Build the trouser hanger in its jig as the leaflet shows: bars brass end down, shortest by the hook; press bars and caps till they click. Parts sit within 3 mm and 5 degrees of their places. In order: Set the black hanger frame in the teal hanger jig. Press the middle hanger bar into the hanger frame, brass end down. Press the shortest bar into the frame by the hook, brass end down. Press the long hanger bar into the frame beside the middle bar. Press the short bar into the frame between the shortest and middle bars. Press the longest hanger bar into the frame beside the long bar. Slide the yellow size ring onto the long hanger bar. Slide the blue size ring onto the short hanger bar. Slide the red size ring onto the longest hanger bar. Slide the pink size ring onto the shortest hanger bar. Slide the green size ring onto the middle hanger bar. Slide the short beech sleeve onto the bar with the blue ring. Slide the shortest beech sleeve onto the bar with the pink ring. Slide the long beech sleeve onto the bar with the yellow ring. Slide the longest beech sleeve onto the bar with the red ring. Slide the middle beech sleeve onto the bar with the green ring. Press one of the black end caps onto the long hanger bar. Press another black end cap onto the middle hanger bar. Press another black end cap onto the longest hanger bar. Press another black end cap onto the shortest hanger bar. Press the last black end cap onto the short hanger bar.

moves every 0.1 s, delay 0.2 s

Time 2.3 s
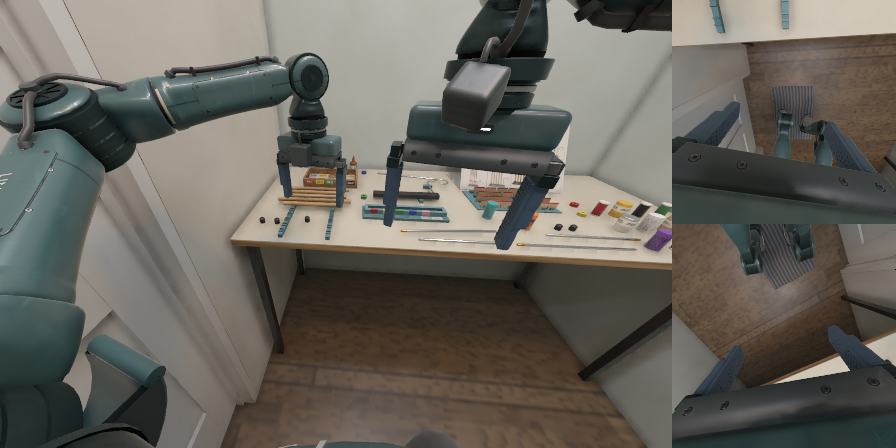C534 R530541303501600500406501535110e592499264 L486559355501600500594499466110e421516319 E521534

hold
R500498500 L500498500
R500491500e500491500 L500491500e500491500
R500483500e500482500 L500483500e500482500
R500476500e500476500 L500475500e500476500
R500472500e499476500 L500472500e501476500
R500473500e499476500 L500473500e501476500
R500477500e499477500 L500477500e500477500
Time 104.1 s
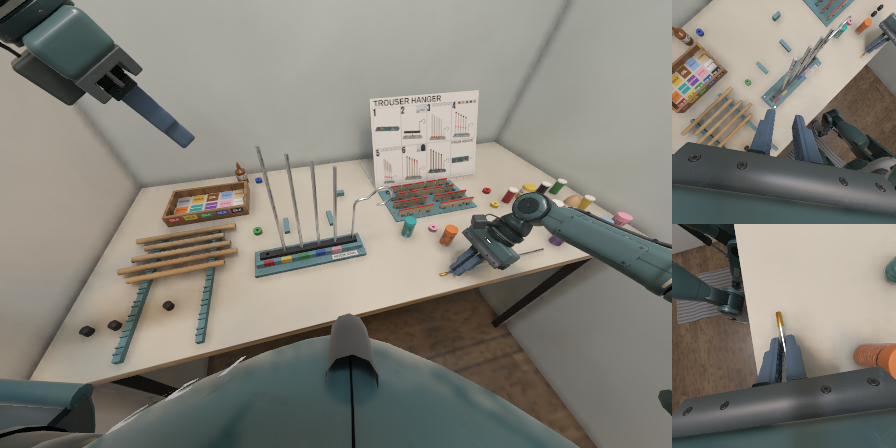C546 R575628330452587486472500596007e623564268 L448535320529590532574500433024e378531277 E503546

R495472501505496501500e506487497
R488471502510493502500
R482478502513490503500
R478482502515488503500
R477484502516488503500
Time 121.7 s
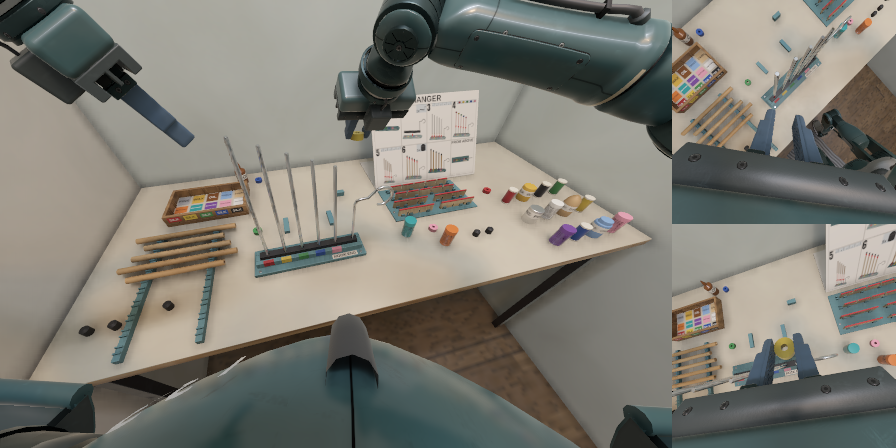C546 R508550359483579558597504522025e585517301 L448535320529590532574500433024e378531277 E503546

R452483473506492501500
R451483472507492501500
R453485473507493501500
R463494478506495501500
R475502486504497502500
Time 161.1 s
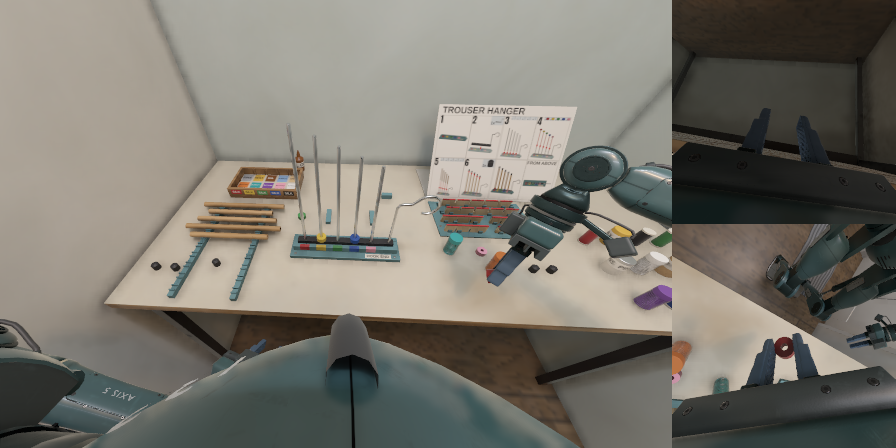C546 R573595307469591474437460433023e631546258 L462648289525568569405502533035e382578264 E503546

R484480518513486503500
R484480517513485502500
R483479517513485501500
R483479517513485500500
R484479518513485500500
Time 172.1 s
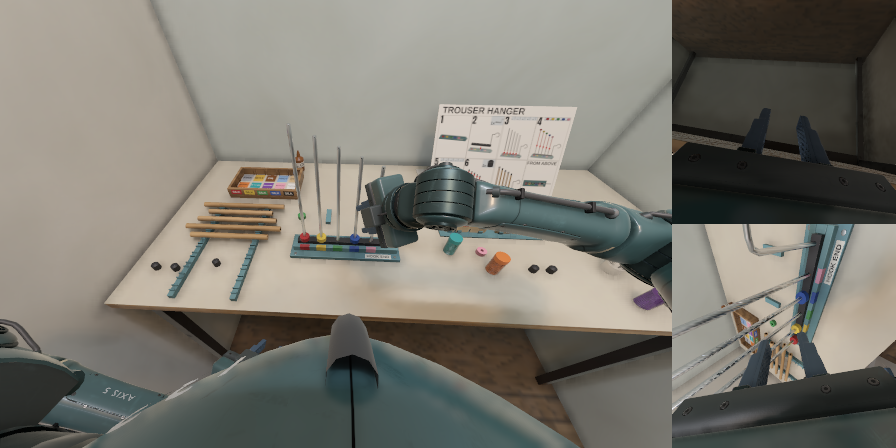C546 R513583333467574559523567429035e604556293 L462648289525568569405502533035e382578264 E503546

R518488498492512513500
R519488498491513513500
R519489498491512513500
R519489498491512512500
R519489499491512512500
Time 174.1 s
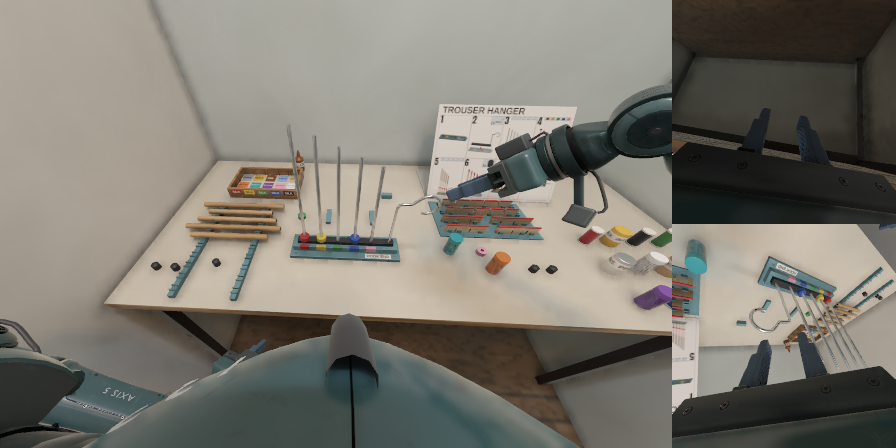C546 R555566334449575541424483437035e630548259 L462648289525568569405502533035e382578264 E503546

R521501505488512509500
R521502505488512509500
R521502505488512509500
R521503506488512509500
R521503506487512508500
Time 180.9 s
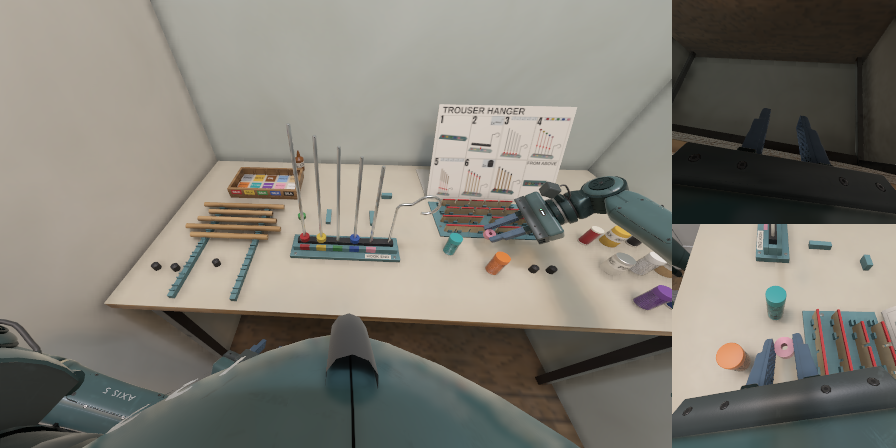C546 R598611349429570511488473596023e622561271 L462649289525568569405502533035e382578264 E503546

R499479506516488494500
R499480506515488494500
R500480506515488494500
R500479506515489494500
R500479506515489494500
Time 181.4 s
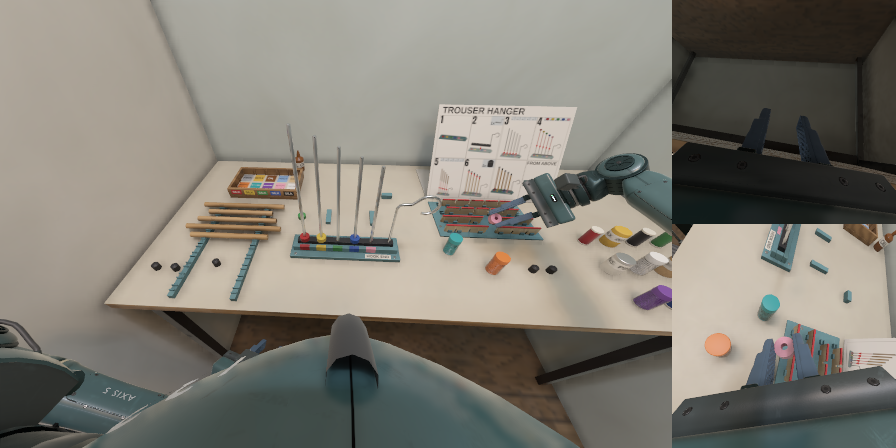C546 R597600352433573517466450580023e624558269 L462648289525568569405502533035e382578264 E503546

R499479506515488494500
R499480506514488493500
R499480506514488493500e502490500
R500479506514488493500e501492501
R500479506514488493500e501492500
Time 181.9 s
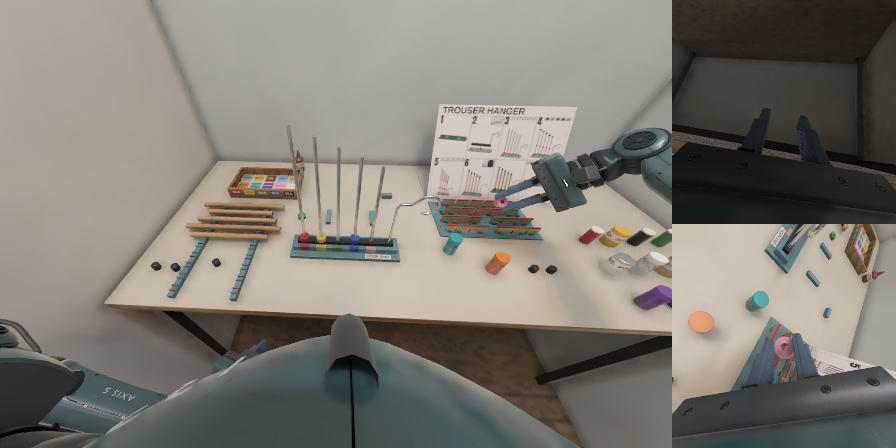C546 R597590355437575523445437555023e625555268 L462648289525568569405502533035e382578264 E503546

R499480506514488492500e500495503
R500480506514488492500e500495502
R499479506514488492500
R499479506513488491500
R499479506513488491500
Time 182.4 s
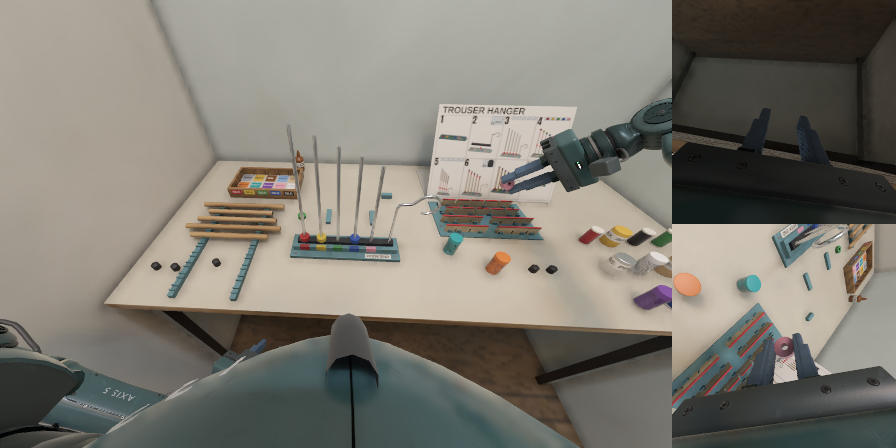C546 R597579359442576529428435524023e625551269 L462648289525568569405502533035e382578264 E503546

R500479506513487491500
R500480506513487491500
R499480506512488491500
R499480506512488491500
R498479506512488490500
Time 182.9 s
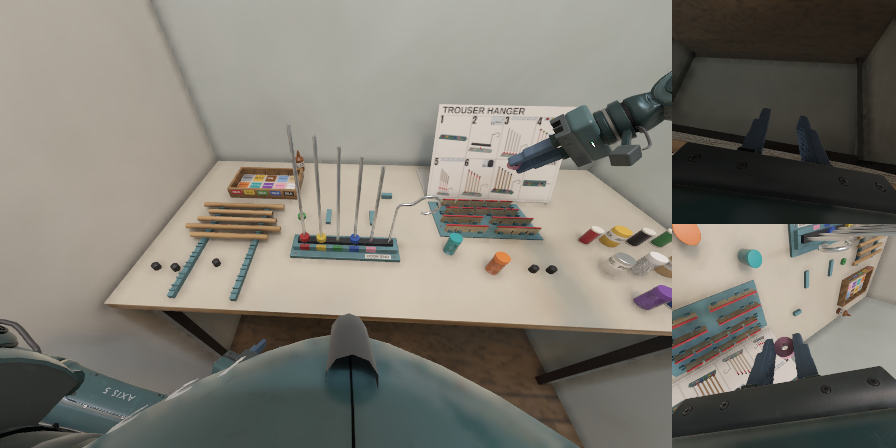C546 R597568362447577534416446491023e625548271 L462648289525568569405502533035e382578264 E503546

R498479506512487490500
R497479505512487490500
R496480505512488490500
R495480504511488489500
R494480504511487489500
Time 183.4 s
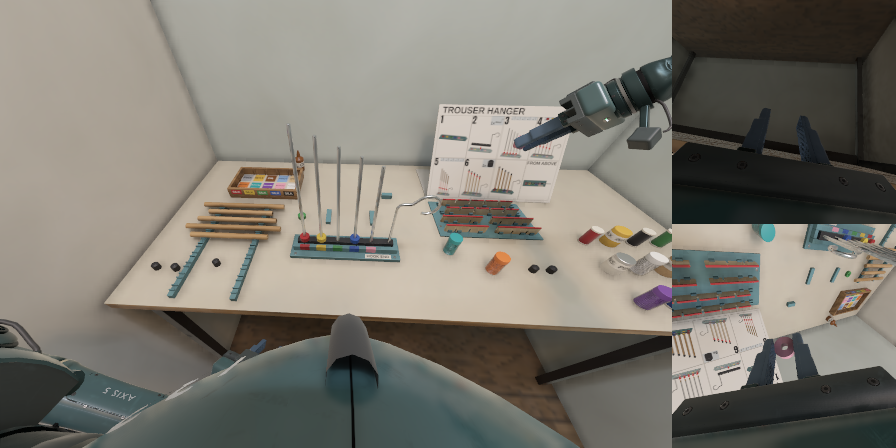C546 R596558364451578539414464465023e623545274 L462648289525568569405502533035e382578264 E503546

R493480504511487489500
R491481503511487489500
R489482501510488489500e499491503
R487483501510488489500e498491503
R486485500510487488500e498493503
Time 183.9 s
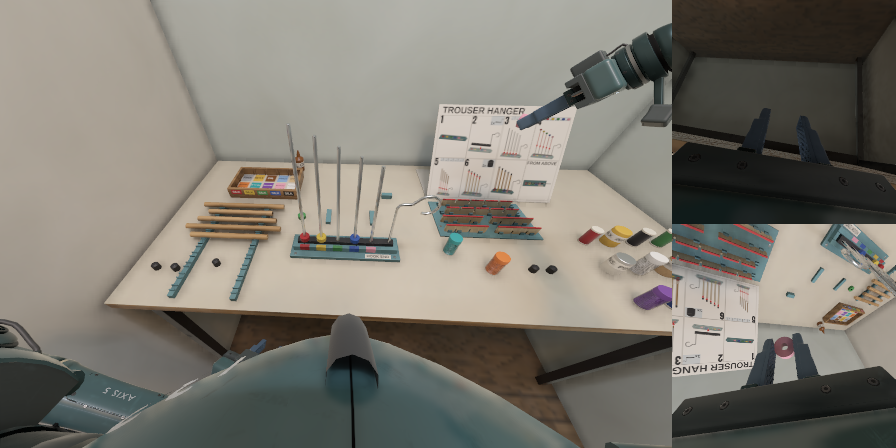C546 R592547366457578545422492438023e622542277 L462648289525568569405502533035e382578264 E503546

R484487499510487488500
R483489498510487488500
R482491497509487488500
R481494497509487488500
R481495496509488488500
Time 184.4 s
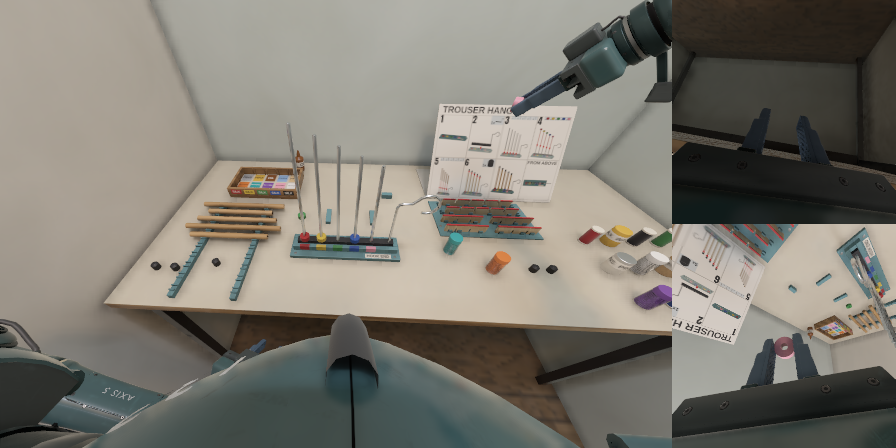C546 R584540366463578550439520423023e621538278 L462648289525568569405502533035e382578264 E503546

R480497495509487487500
R480498494508487487500
R480501494508487487500
R481502494508488487500
R481503494508488487500
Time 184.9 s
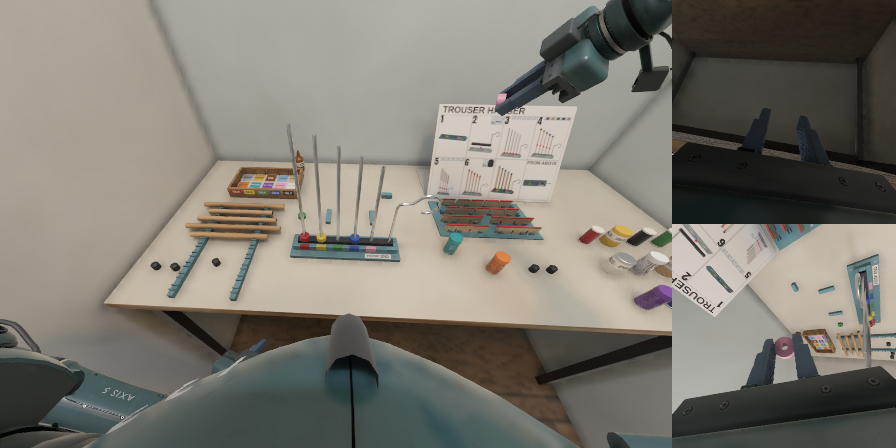C546 R573538363468578555465544417023e620538279 L462648289525568569405502533035e382578264 E503546

R481503494507487487500
R481504493507487486500
R481504493507488486500
R481504493507488486500
R481505493506487486500
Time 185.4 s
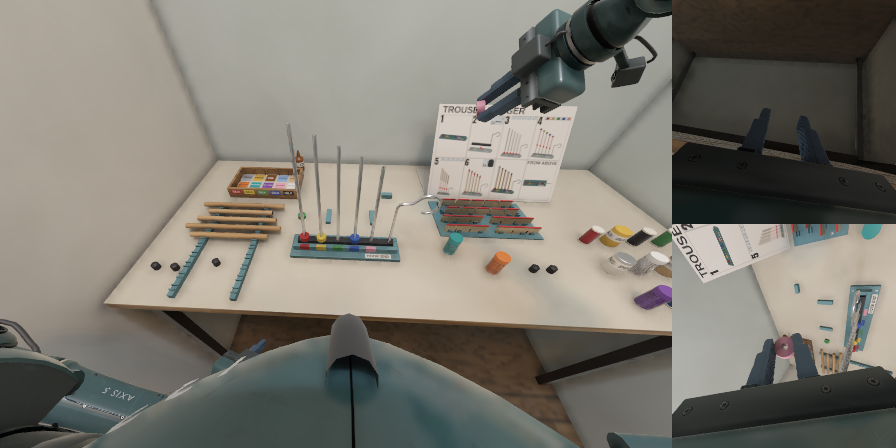C546 R564539360474576559497560420023e619538279 L462648289525568569405502533035e382578264 E503546

R482505493506487486500e497497504
R482505493506488485500e497496504
R481505493506488485500e496496505
R481506493506488485500e494498507
R481505494505488485500e493496508
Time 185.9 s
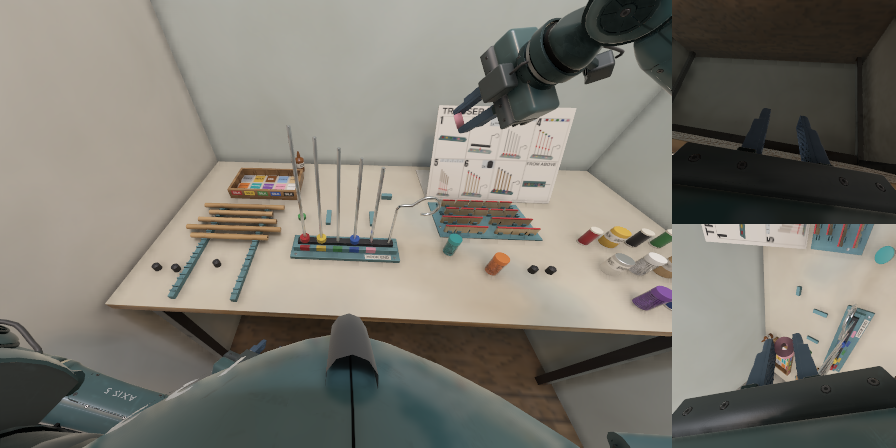C546 R554543356481575563530566431023e618538282 L462649289525568569405502533035e382578264 E503546

R482505493505488485500
R481505493505488485500
R482505493504488485500
R481505493504488484500
R481505493504488484500
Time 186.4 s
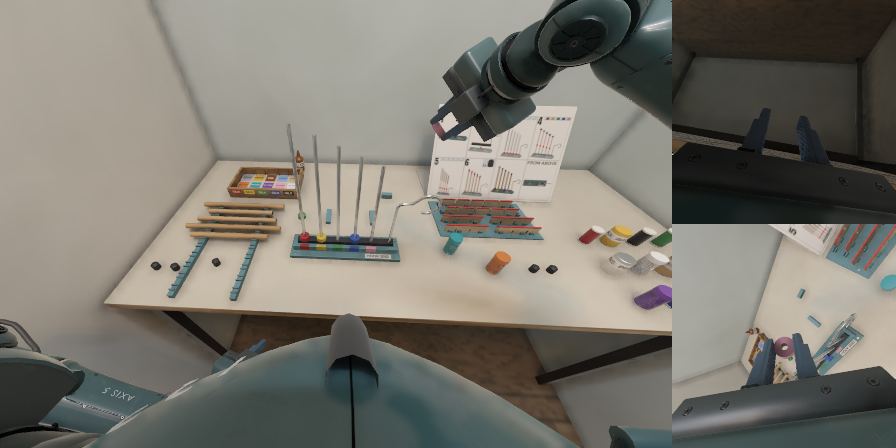C546 R544545352486573567561560447023e614535285 L462648289525568569405502533035e382578264 E503546

R481505493504489484500
R483505493503489485500
R489503496502493490500
hold
hold
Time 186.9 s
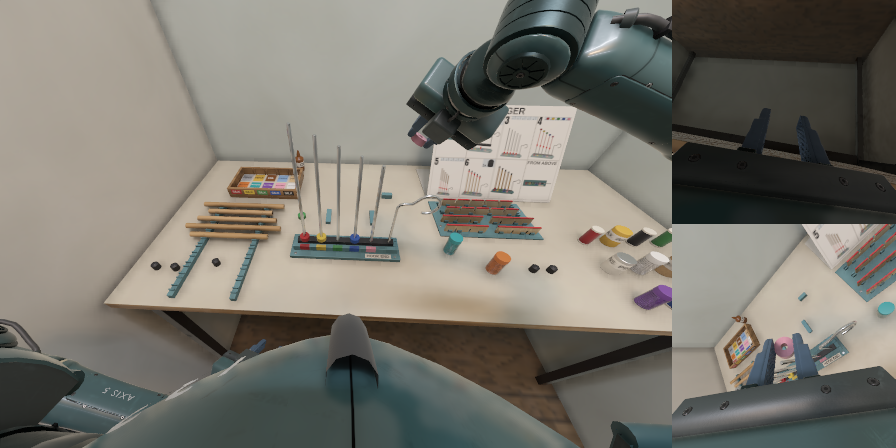C546 R535547348492571570584542466023e608532291 L462648289525568569405502533035e382578264 E503546

hold
R493502497501496494500
R485505494502491487500
R481506493503489484500
R481506493503489484500
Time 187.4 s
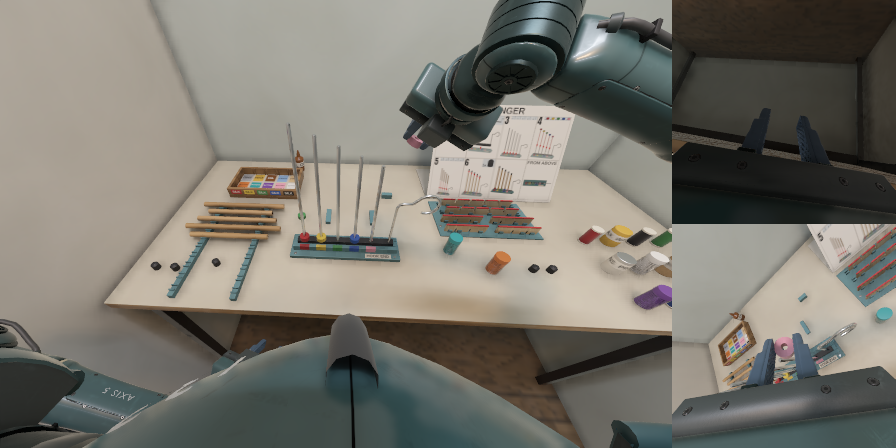C546 R533548347494571571588537470023e607532292 L462648289525568569405502533035e382578264 E503546

R482507493502489483500
R483508493502489484500
R487510495502491487500
R492512497501493490500
R495511498500495493500
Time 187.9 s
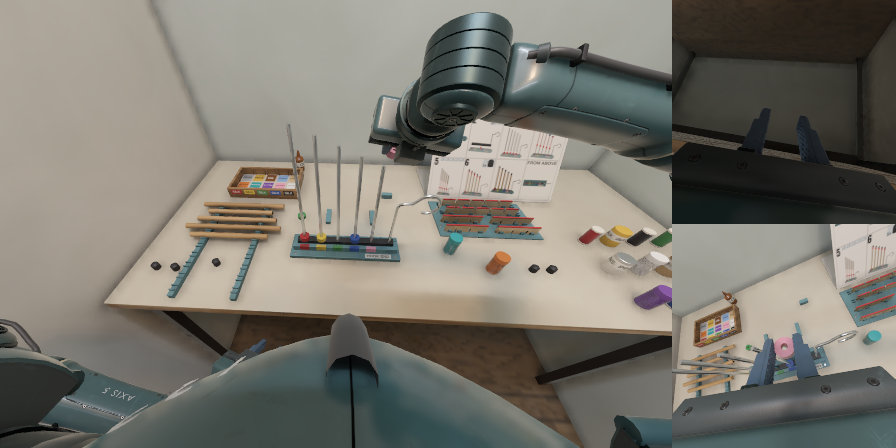C546 R524552344500568573599511490023e598528298 L462648289525568569405502533035e382578264 E503546

R497508499500497495500
R498504499
R499502499500499499500
hold
hold
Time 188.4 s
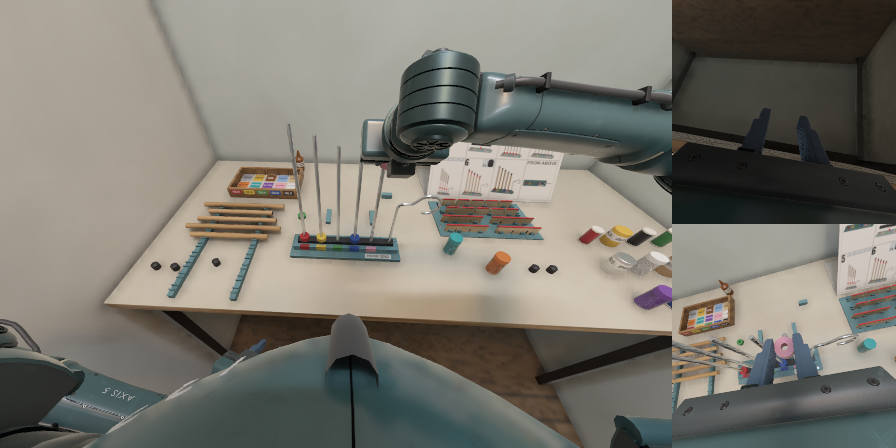C546 R522555343502567574600501497023e595528300 L462648289525568569405502533035e382578264 E503546

hold
R501502507
R501504513
R501505517
R500504516
R501504510
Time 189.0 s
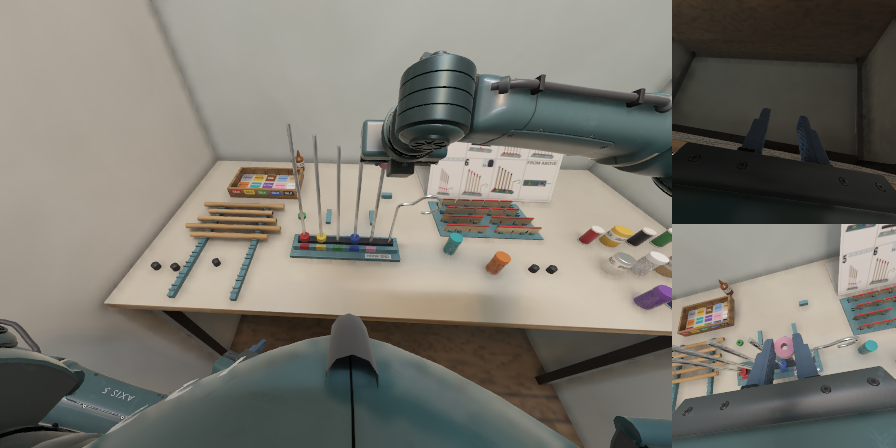C546 R522557345502567574600501497023e595529300 L462648289525568569405502533035e382578264 E503546

R500506503
R500508500
R500509500
R500506500
hold
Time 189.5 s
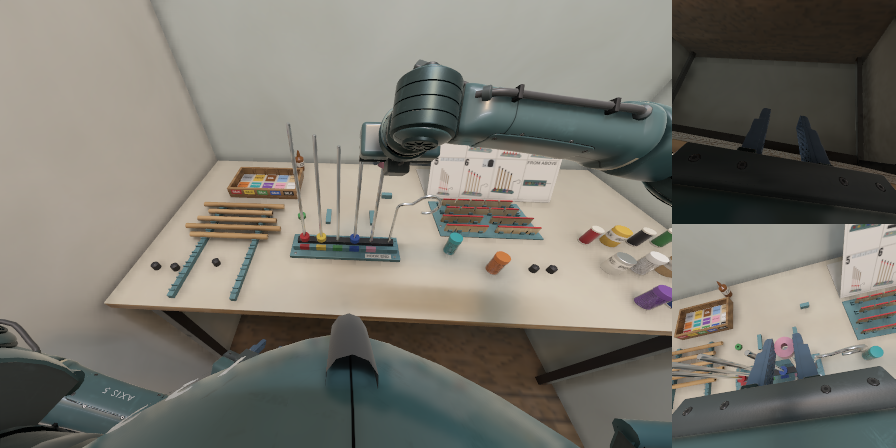C546 R522559350502567574600501497023e595531300 L462648289525568569405502533035e382578264 E503546

hold
R500514500
R500530500
R500544500
R500548500
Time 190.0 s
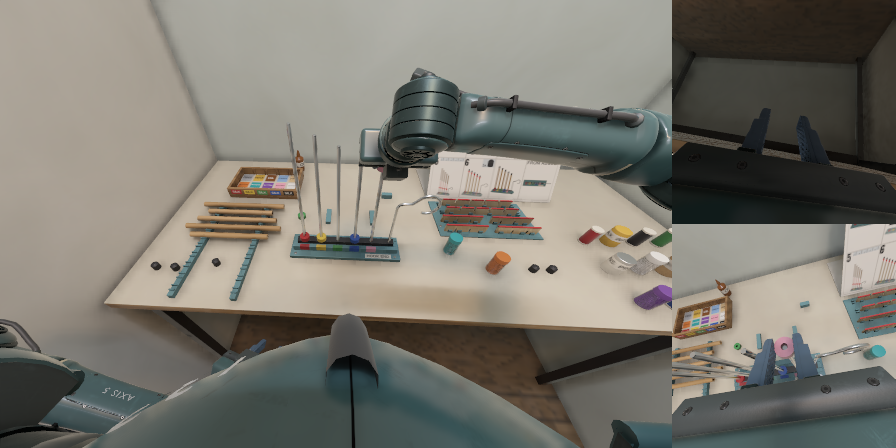C546 R522563350502567574600501497023e595532300 L462648289525568569405502533035e382578264 E503546

R500552500
R500552500e498523500
R500552499
R500551499
R500552499
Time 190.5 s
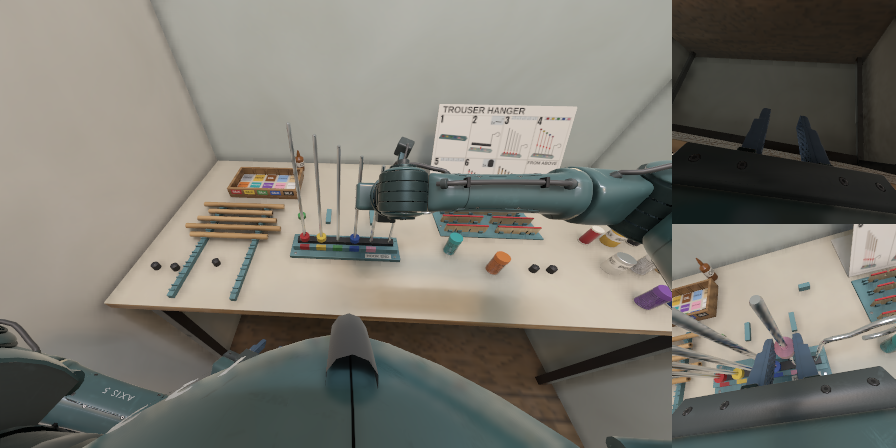C546 R522587350502567574600501497023e595545300 L462648289525568569405502533035e382578264 E503546

R500550500
R500540500
R500528500
R500516500
R500509499500500499500
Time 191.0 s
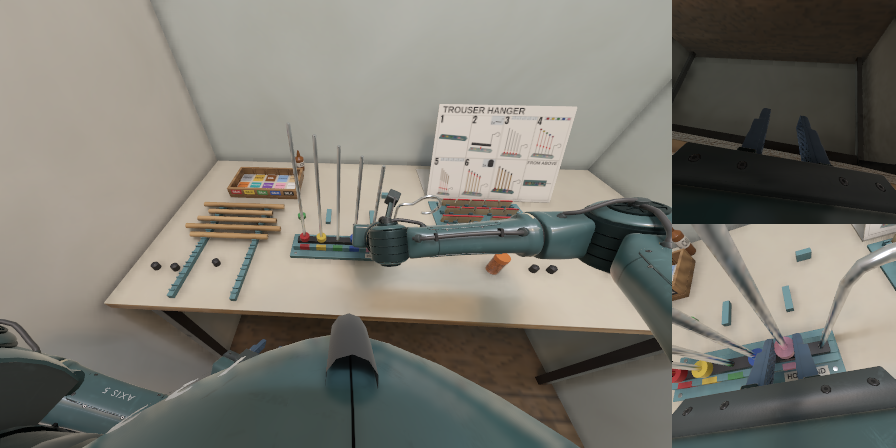C546 R522613349502567574600501497023e593558299 L462648289525568569405502533035e382578264 E503546

R500503500
hold
hold
R500503499499500500517
hold
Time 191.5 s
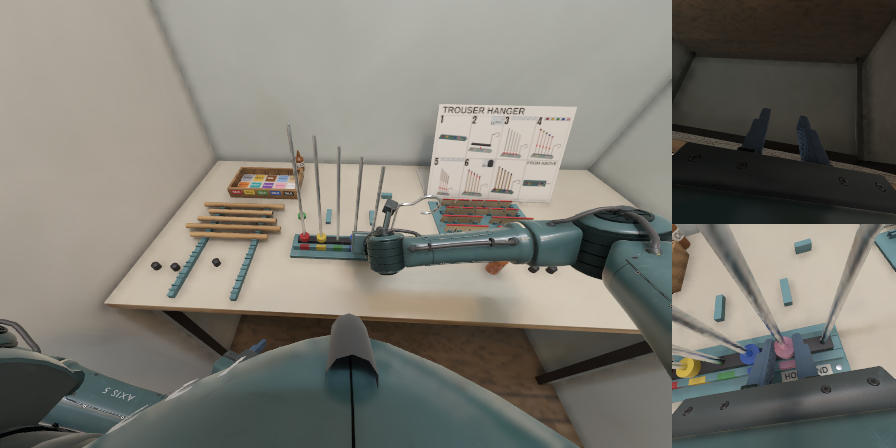C546 R522617350502566575600500497023e592560299 L462648289525568569405502533035e382578264 E503546

hold
hold
hold
hold
R500497491
R498487475499499500500
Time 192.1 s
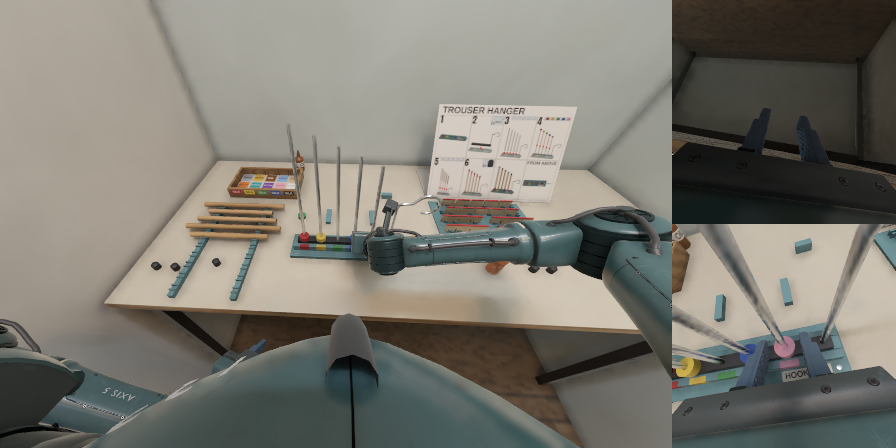C546 R522617349502566575600500497040e592560299 L462648289525568569405502533035e382578264 E503546

R492474465500497500500
R484466463500494500500
R478462466500493500500
R475460469500492500500
R478456473500491500500
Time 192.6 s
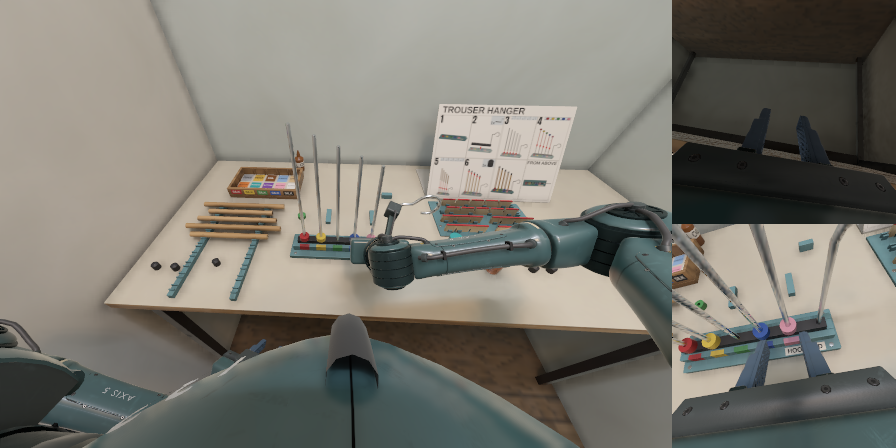C546 R519608337498567574600501502040e593558299 L462648289525568569405502533035e382578264 E503546

R486452478500491500500
R503453489500492499500
R521458502500492499500
R535465514500491500500
R542472520500491501500
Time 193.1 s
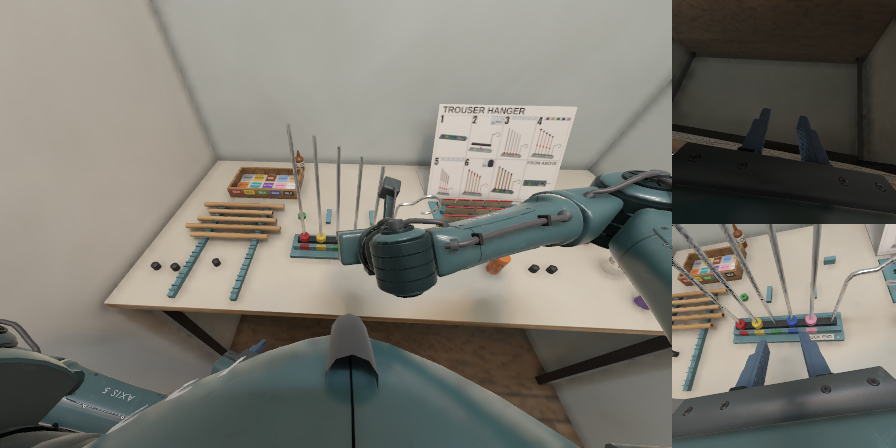C546 R511585325487567573599500517040e591547302 L462648289525568569405502533035e382578264 E503546

R544476523500491500500
R545479525500491500500
R545482526500492500500
R545483526500492500500
R544483525500492500500
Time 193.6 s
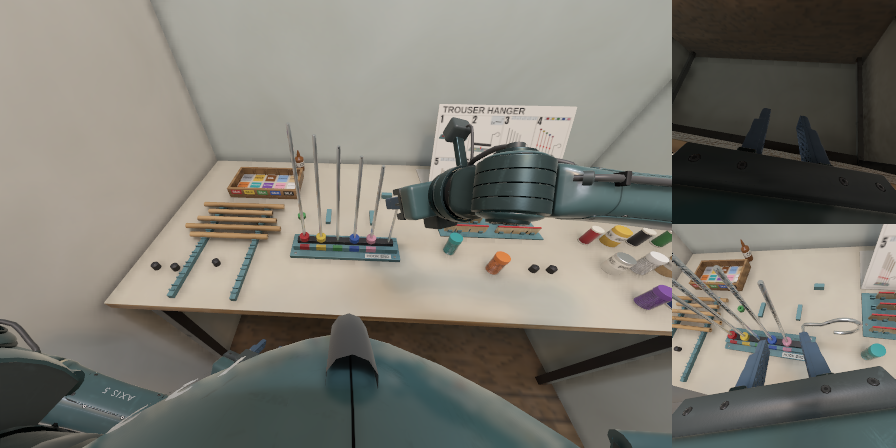C546 R532571335476567570595500532040e618539281 L462648289525568569405502533035e382578264 E503546

R541484523500492500500
R531489517501494500500
R516494509
hold
hold
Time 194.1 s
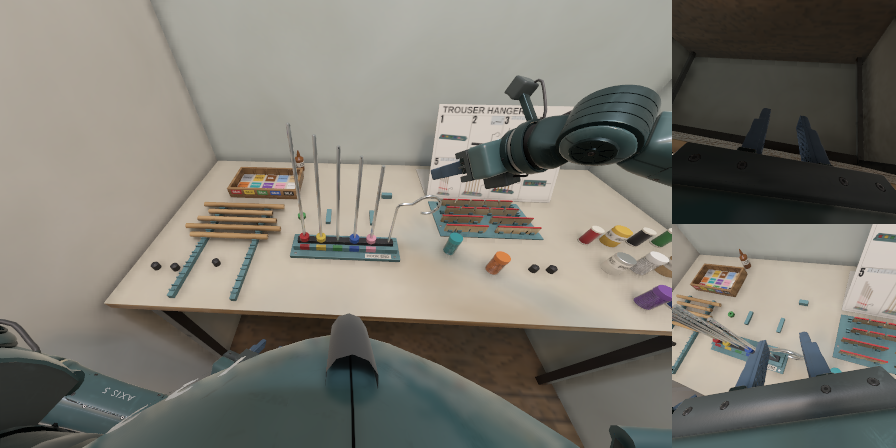C546 R552563347467567567590500544040e629537264 L462648289525568569405502533035e382578264 E503546

hold
hold
hold
R499501500
hold
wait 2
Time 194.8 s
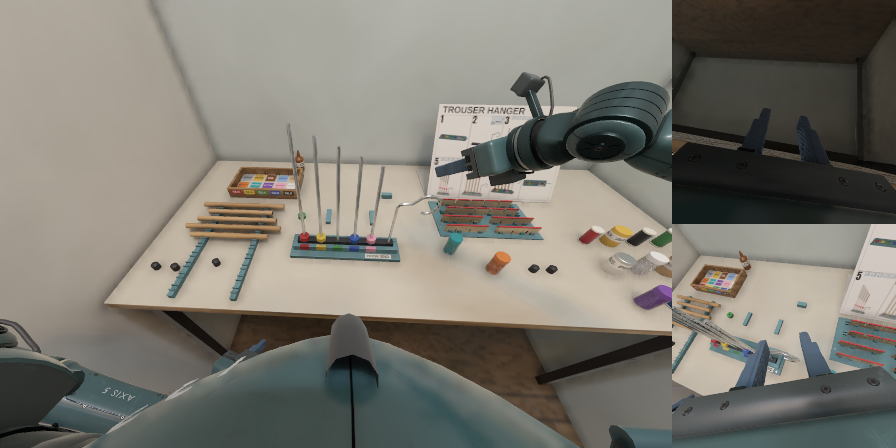C546 R553562348467566567589500545040e629537264 L462648289525568569405502533035e382578264 E503546

B500499502
B501496507
B502491514
R501501500 B504485522
B506480529
B507475536
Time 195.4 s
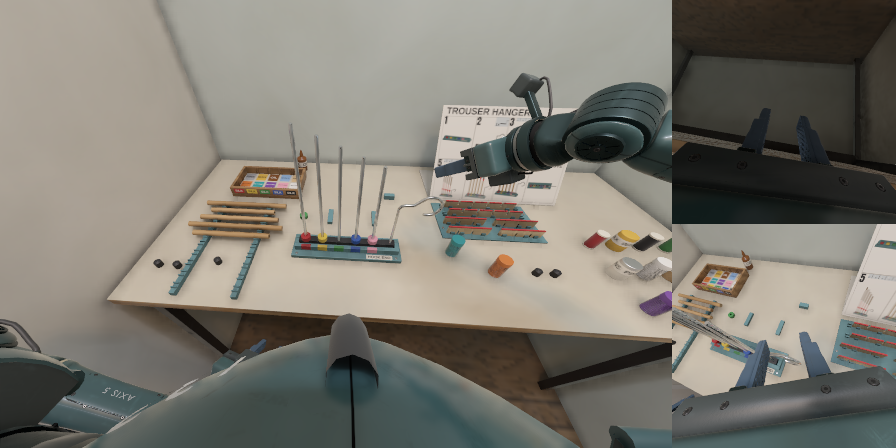C546 R553563348467567567589500545040e629537264 L462648289525568569405502533035e382578264 E503546

B508472541
B509468547
B510466551
B510464554
B511463556
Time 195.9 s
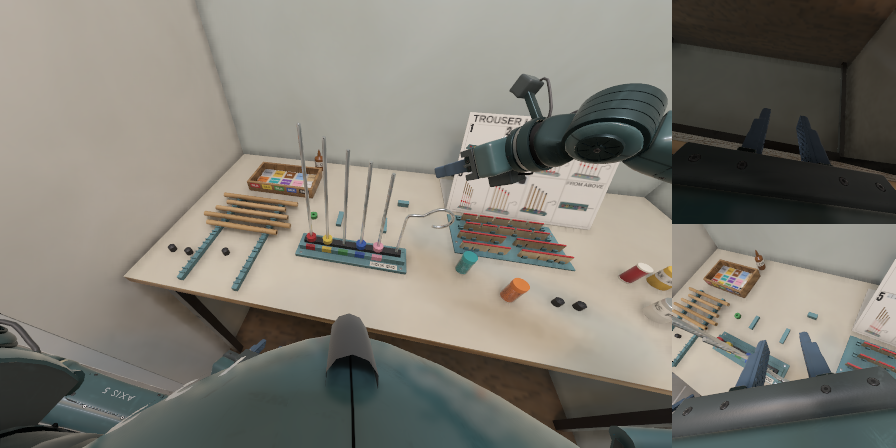C546 R553563347467567567590500545040e628538261 L462648289525568569405502533035e381578266 E503546

B511462558
B511462557
B511462556
B511464553
B510467550
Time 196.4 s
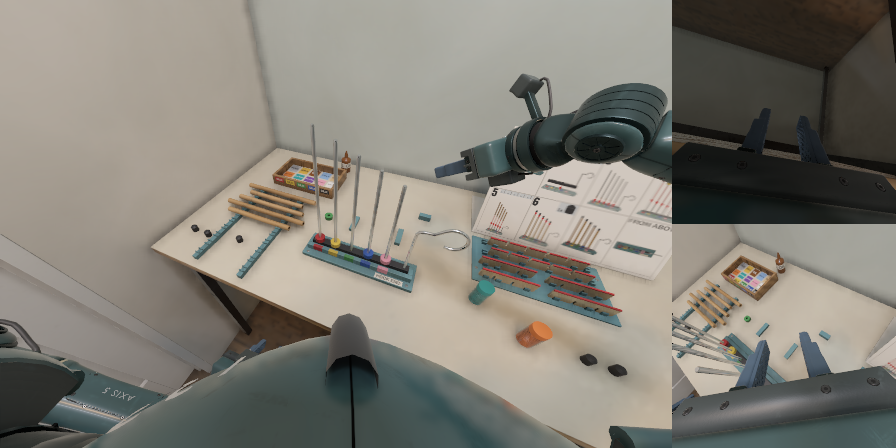C546 R553563348467567567589500545040e628538261 L462648289525568569405502533035e381578266 E503546

B509470546
B507473541
B506476535
B505481528
B504486521
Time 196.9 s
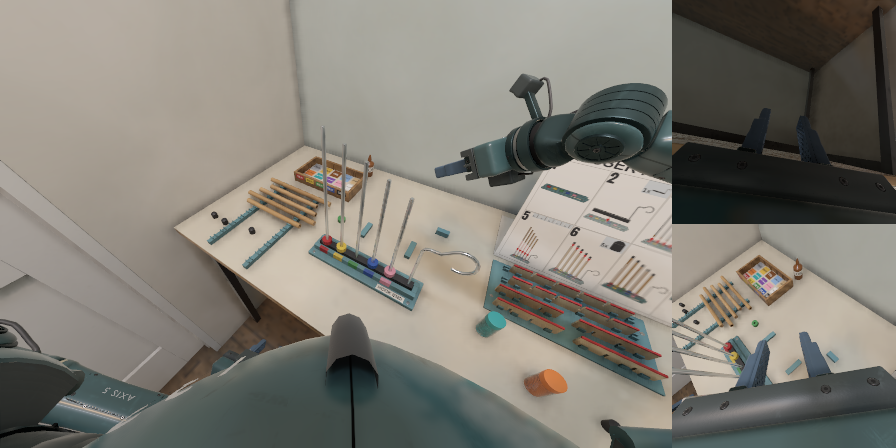C546 R553563347467567567589500545040e628537262 L462648289525568569405502533035e381578265 E503546

B502491513
hold
hold
hold
hold
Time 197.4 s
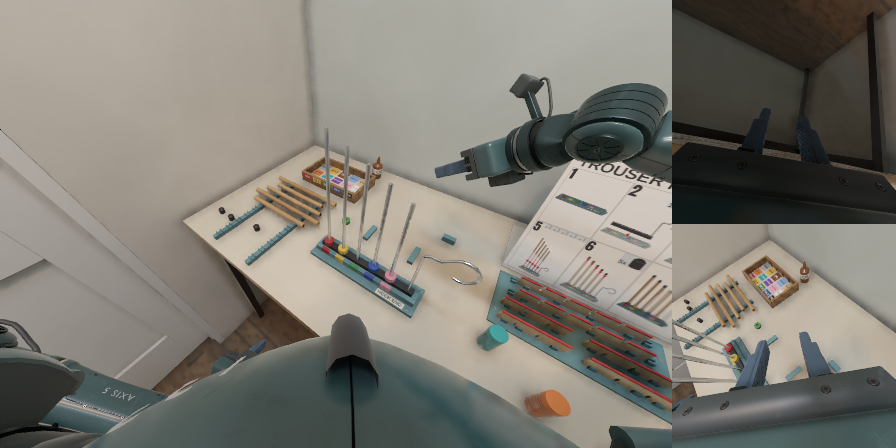C546 R553563348467567567589500545040e629538264 L462648289525568569405502533035e382578264 E503546

hold
R485508509500498500500
R469517519500497500500
R459524525500496500500
R459526525500496500500
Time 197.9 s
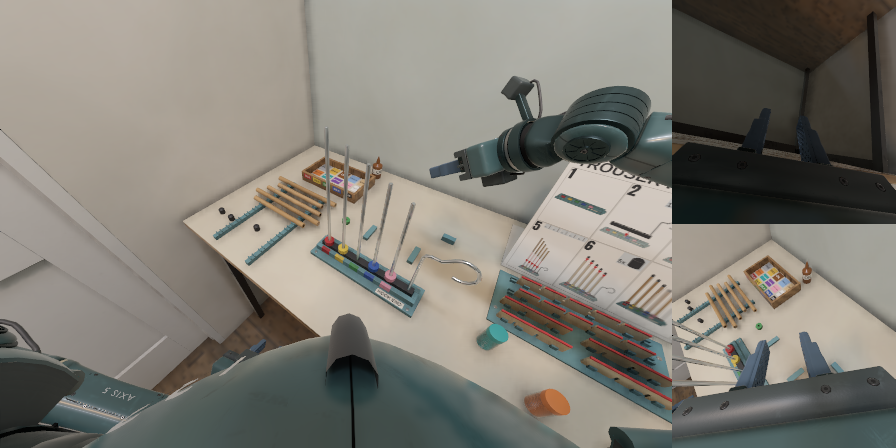C546 R549565350465566566589500546040e628538266 L462648289525568569405502533035e382578264 E503546

R459530524500495500500
R461532524500495500500
R463536523500495500500
R466539521500496500500
R468542519500496500500
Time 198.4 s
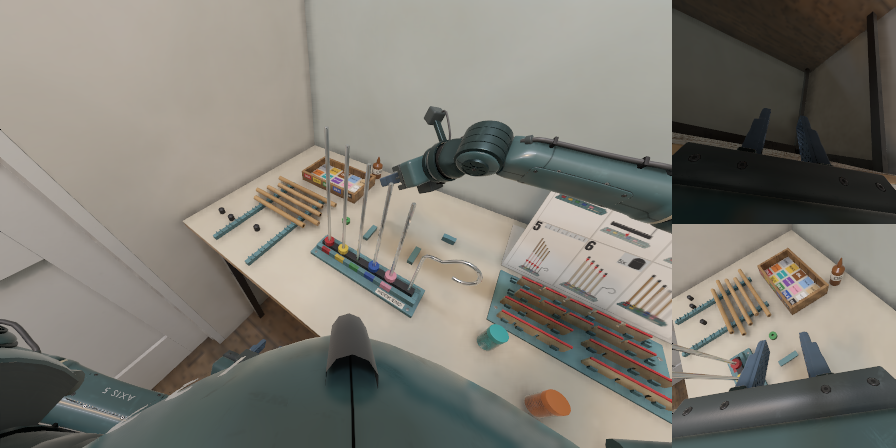C546 R528580362460567563585500553040e615544285 L462648289525568569405502533035e382578264 E503546

R470544517501495500500
R471545517501495500500
R474546516500496500500
R479545513500496500500
R486542508500497500500
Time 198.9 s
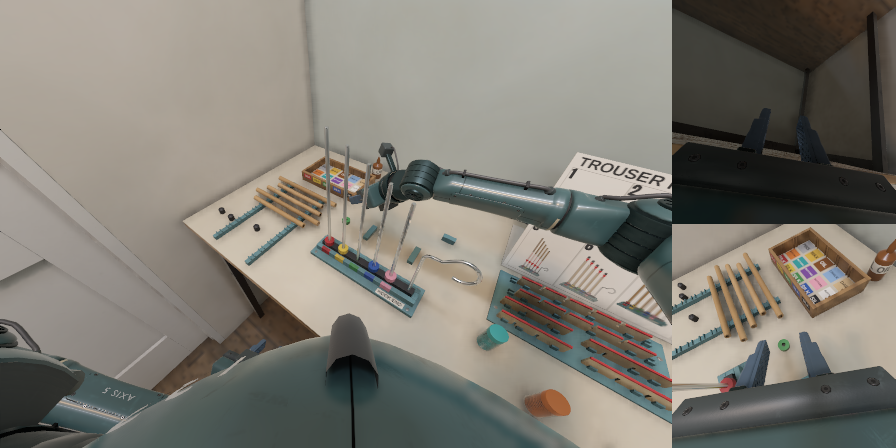C546 R512602371455567559580500560040e600554296 L462648289525568569405502533035e382578264 E503546

R494527504
R499510501
hold
hold
hold
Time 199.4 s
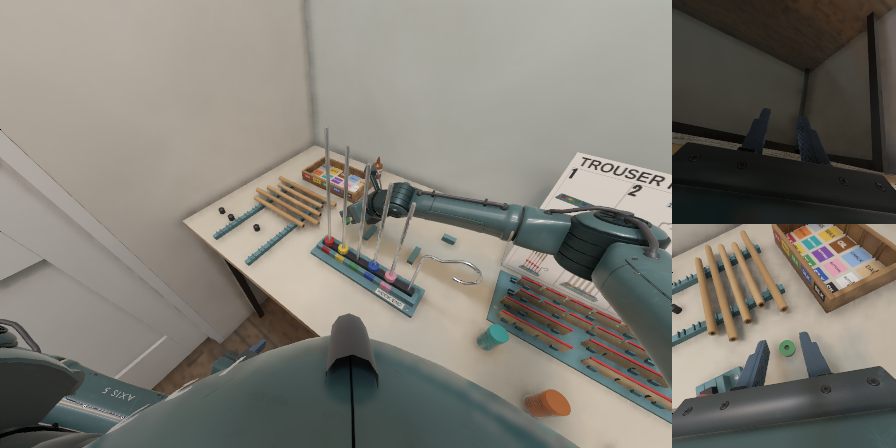C546 R507616374453567558578500563040e591562299 L462648289525568569405502533035e382578264 E503546

hold
hold
R501499500
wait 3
R495513505
R491524509
R492528506
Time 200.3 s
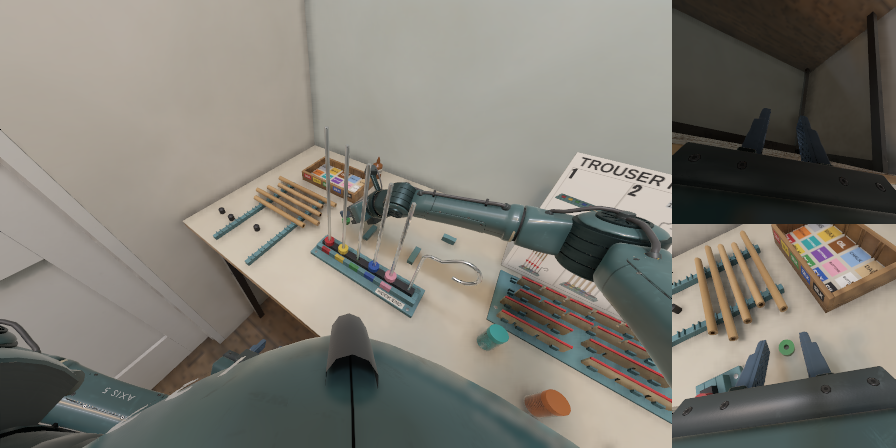C546 R507615374453567558578500563040e591562299 L462648289525568569405502533035e382578264 E503546

R498521503
R501515500
R500510500
R500506500
R500504500
